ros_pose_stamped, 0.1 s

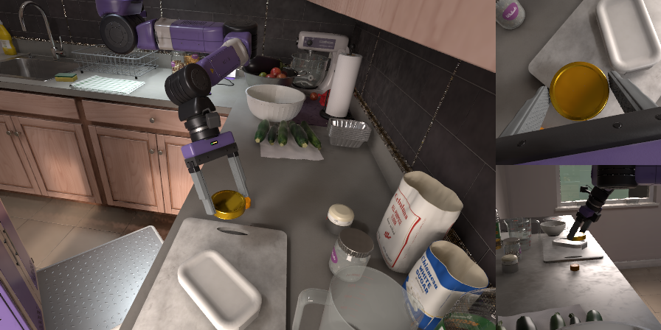R 292 -631 111, 5 -55 -84, -100 -9 0, 84. Camera 11 -1025 509, 55 65 -53, 79 -61 7
pose: {position: {x: 0.2924, y: -0.6311, z: 0.1107}, orientation: {x: 0.706, y: -0.648, z: 0.212, w: 0.193}}
gripper: {position: 0.0843}

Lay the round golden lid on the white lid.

pose: {position: {x: 0.2579, y: -0.6735, z: 0.1092}, orientation: {x: 0.705, y: -0.648, z: 0.214, w: 0.196}}
gripper: {position: 0.0740}
